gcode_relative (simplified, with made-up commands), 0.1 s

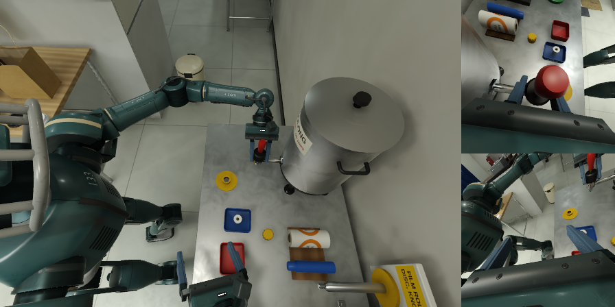R 377 -134 292, -21 86 -46, 95 7 -30, 110. L 581 159 159, -13 -66 -74, -98 20 0, 43. Base. Camera 421 -180 839, 8 48 -87, 99 -14 1

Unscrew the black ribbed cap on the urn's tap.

T2 G91 G1 X2.5 Y0.5 Z0.0 A0.0 B0.0 C10.4 S33.2
